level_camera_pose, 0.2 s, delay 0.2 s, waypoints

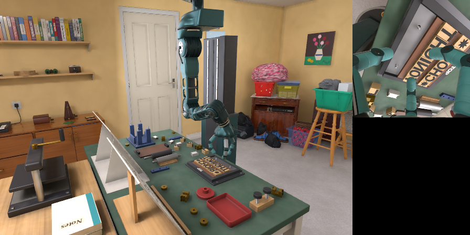R 214 459 983, -10 99 -7, -86 -12 -49, 67, tips 0 -42 147, 36 21 146, -36 21 146. Base. Camera 526, -1 26 97, 100 3 0
R553615496490599493414488451067t500500500i500500500m500500500 B500500500

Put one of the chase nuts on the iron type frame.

R553615496490599493414488451148t500459506i536521506m463521507 B501500500
